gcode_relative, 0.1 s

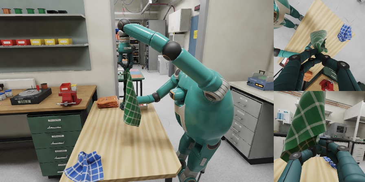R 507 20 228, 18 96 20, 96 -22 17, 0, tips 0 -3 142, 12 6 145, -12 6 144. L 499 60 502, 0 0 -100, 83 56 0, 0, tips 0 2 141, 12 -9 145, -12 0 142. Base. Camera 535 974 668, -10 -94 -32, -99 11 -2

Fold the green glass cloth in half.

T1 G91 G1 X-0.4 Y-3.1 Z1.3 A-1.1 B0.3 C0.0 S0.0
T2 G91 G1 X-0.2 Y1.4 Z-1.5 A0.0 B0.0 C-3.7 S0.0
